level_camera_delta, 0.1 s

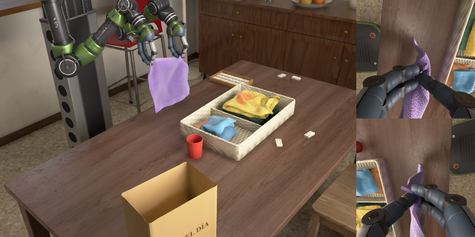R -140 582 1462, 13 99 -11, -73 17 66, 0, tips 0 -5 146, 12 2 146, -12 7 148. L -17 612 1598, 13 98 -12, 79 -17 -58, 0, tips 0 11 144, 12 -4 146, -12 -4 146. Base. Camera 864, -2 51 86, 100 4 0

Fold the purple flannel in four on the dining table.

R500500500500500500500t500532477i500477486m500474484 L500500500t500472482i500522487m500524486 B500500500
